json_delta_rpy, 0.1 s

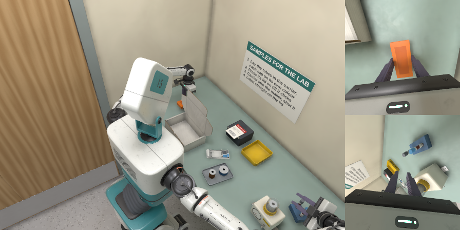R 447 -547 164, 42 64 -64, -78 -10 -62, 29. L 609 332 43, 0 0 -100, 18 98 0, 59. Base. Camera -288 -570 1196, 45 54 -71, 76 -65 0

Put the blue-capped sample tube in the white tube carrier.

{"right": {"position": {"x": -1.7, "y": -12.1, "z": -4.0}, "rotation": {"roll": 3.2, "pitch": 2.8, "yaw": -4.4}, "grip": 0.25}, "left": {"grip": 0.38}}
